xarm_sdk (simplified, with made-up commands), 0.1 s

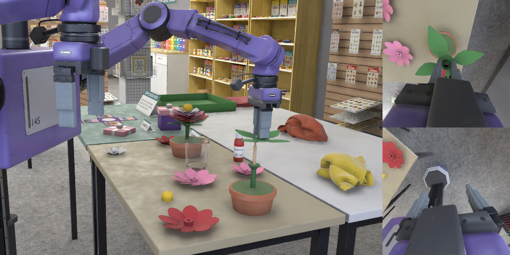R 346 -247 341, 0 0 -100, 0 -100 0, 94. L 630 213 224, 0 0 -100, 49 -87 0, 22. Base. Camera 688 -906 486, -21 95 -22, 97 22 2
right.set_servo_cartesian([345.6, -246.5, 341.3, -180.0, 0.0, 0.0])
right.set_gripper_position(850)
left.set_servo_cartesian([630.2, 212.9, 224.4, 180.0, 0.1, 29.2])
left.set_gripper_position(200)
base.move(0.0, 0.0, 0.0)

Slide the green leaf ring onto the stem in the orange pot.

right.set_servo_cartesian([345.4, -246.4, 341.3, -180.0, -0.1, 0.0])
left.set_servo_cartesian([623.5, 216.0, 221.2, 180.0, 0.1, 29.7])
left.set_gripper_position(164)
